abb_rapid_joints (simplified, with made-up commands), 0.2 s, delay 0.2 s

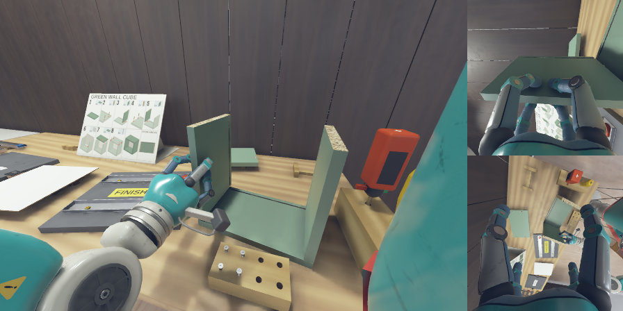R joints 9 147 4 84 -33 104 92, 305 -454 530, 0 0 -100, 0 100 0, 126, tips 0 -73 123, 72 0 123, 0 72 123, -72 0 123. L joints 90 -4 -123 84 -44 -67 -166, 387 -224 142, 43 -90 9, -60 -36 -71, 19, tips 0 16 121, 17 0 121, 0 -17 122, -16 0 122. Torso joints 446. Base. Head -46 23. Camera 140 -66 294, 64 -66 -40, -72 -70 0
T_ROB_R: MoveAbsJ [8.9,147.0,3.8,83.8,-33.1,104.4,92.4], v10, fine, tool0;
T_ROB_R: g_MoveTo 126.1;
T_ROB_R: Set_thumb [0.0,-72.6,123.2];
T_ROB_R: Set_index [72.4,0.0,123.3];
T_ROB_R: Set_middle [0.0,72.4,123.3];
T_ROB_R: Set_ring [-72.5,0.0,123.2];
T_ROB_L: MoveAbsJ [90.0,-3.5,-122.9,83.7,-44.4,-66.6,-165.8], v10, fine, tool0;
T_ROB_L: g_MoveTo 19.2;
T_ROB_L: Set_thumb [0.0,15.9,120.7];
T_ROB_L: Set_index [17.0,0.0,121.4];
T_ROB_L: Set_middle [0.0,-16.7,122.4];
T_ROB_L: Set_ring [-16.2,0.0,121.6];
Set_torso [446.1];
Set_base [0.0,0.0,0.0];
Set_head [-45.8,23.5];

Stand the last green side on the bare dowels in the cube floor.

T_ROB_R: MoveAbsJ [8.5,146.9,3.8,83.6,-33.2,104.2,92.2], v10, fine, tool0;
T_ROB_R: Set_index [72.3,0.0,123.3];
T_ROB_R: Set_middle [0.0,72.3,123.3];
T_ROB_R: Set_ring [-72.3,0.0,123.3];
T_ROB_L: MoveAbsJ [86.3,-4.2,-123.1,80.6,-46.6,-65.0,-165.8], v80, fine, tool0;
T_ROB_L: g_MoveTo 3.9;
T_ROB_L: Set_thumb [1.0,-3.2,108.7];
T_ROB_L: Set_index [-16.0,-0.5,93.3];
T_ROB_L: Set_middle [4.0,15.2,99.4];
T_ROB_L: Set_ring [10.3,-0.5,103.5];
Set_head [-45.7,23.5];
